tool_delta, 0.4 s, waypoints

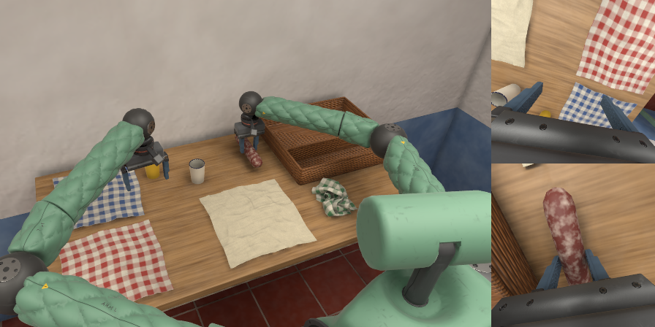R 46 969 1297, 0 100 0, -93 0 -37, 46. L -274 836 939, 0 100 0, -87 0 -49, 110. Base. Camera 1019, 2 63 78, 100 -4 0

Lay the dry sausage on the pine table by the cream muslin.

R533517471500500525498 L500500500500500500500 B500500500
